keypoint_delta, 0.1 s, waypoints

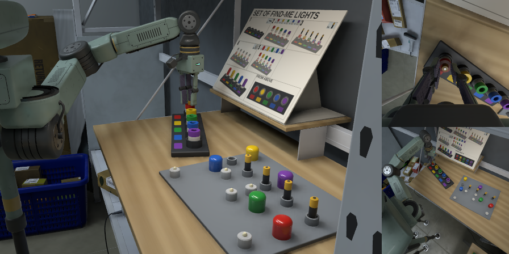R -4 298 1136, 0 100 0, 61 0 -79, 25. Base. Camera 376, 0 33 94, 100 1 0

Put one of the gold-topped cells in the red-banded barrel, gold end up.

R510470480497500504503500496 B500500500
